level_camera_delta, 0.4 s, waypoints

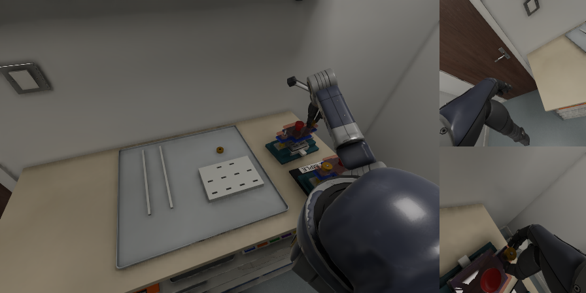R 362 477 634, 1 100 1, 69 -1 72, 32, tips 14 23 124, 24 70 125, 7 70 125, -10 40 65, -22 39 59. L -562 256 -60, 0 100 0, 56 0 -83, 96, tips 15 12 123, 21 -106 124, 4 -106 125, -13 -107 122, -28 -104 102. Base. Head -34 44. Camera 602, 0 70 72, 100 0 0

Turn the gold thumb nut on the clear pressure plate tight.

R501500500500500500501t500500500i500500501m500500500r500500500l500500501 L500500500 B500500500
